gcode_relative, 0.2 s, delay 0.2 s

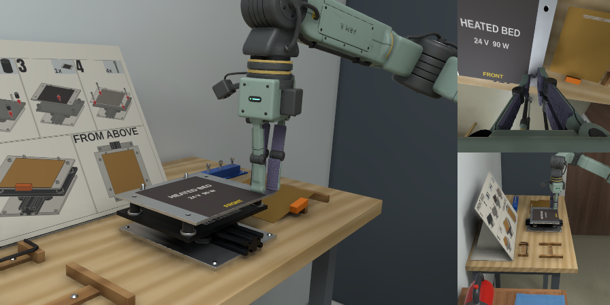R 450 425 82, 0 0 -100, 74 -67 0, 13. Base. Camera -159 628 259, 95 -24 -21, -23 -97 5

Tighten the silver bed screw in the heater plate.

G91 G1 X2.7 Y0.3 Z-0.2 A0.1 B0.0 C25.7 S12.7
